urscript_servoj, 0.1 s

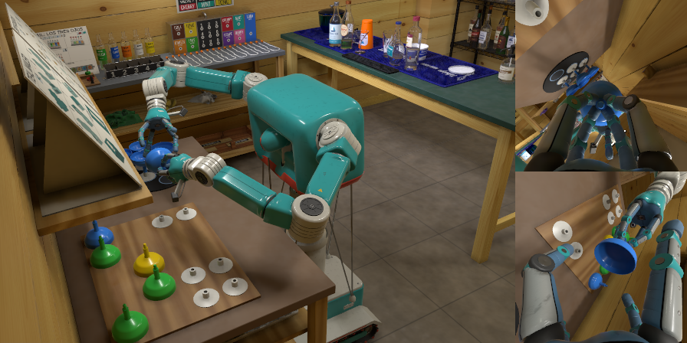R joints 92 60 -65 104 109 -46 44, 509 -48 222, 24 75 -62, 88 10 46, 100, tips 0 -57 123, 94 0 110, 0 57 123, -96 0 109. L joints 64 57 -43 109 -83 34 73, 528 64 203, 35 -89 -30, 94 35 5, 9, tips 0 13 123, 14 0 124, 0 -9 123, -9 0 122. Torso joints 319. Base. Camera 796 1289 871, -37 -79 -49, -89 45 -5
servoj([1.6114, 1.0479, -1.1358, 1.8150, 1.9105, -0.8078, 0.7737]) # right
rq_move(53) # right
set_thumb([0.000, -0.057, 0.123]) # right
set_index([0.094, 0.000, 0.110]) # right
set_middle([0.000, 0.057, 0.123]) # right
set_ring([-0.096, 0.000, 0.109]) # right
servoj([1.1199, 0.9896, -0.7579, 1.8994, -1.4441, 0.5937, 1.2776]) # left
rq_move(236) # left
set_thumb([0.000, 0.013, 0.123]) # left
set_index([0.014, 0.000, 0.124]) # left
set_middle([0.000, -0.009, 0.123]) # left
set_ring([-0.009, 0.000, 0.122]) # left
set_torso([0.319])
set_base([0.000, 0.000, 0.0000])

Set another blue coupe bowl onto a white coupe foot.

servoj([1.5568, 1.0131, -1.0888, 1.7724, 1.9724, -0.7767, 0.6900]) # right
rq_move(52) # right
set_thumb([0.000, -0.056, 0.123]) # right
set_index([0.097, 0.000, 0.108]) # right
servoj([1.1272, 1.0243, -0.7830, 1.9609, -1.5530, 0.5348, 1.4877]) # left
rq_move(255) # left
set_thumb([0.000, 0.003, 0.119]) # left
set_index([-0.002, 0.002, 0.115]) # left
set_middle([0.002, 0.002, 0.117]) # left
set_ring([0.000, 0.002, 0.117]) # left
set_base([0.000, 0.000, -0.0003])
